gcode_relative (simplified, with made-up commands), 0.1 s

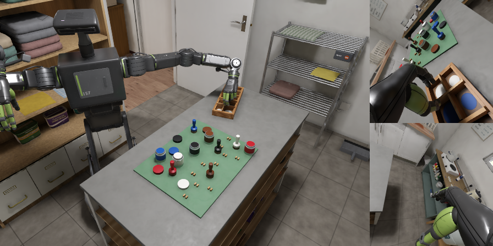R 411 -270 381, 0 0 -100, 100 0 0, 96, tips 15 -12 123, 21 106 124, 4 106 125, -13 107 122, -28 104 102. L 175 718 76, 16 4 -99, -71 70 -8, 37, tips 15 -20 124, 23 -73 125, 6 -71 125, -10 -42 59, -22 -40 54. Base. Camera 1272 54 908, -74 26 -62, 34 94 0

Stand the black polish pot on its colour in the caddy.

T1 G91 G1 X-0.5 Y-0.3 Z0.1
T2 G91 G1 X12.5 Y-14.9 Z5.8 A-0.2 B0.3 C3.4 S66.2
T2 M100 (ring) 0.0 0.9 2.1
T2 M100 (little) 0.7 1.9 1.5
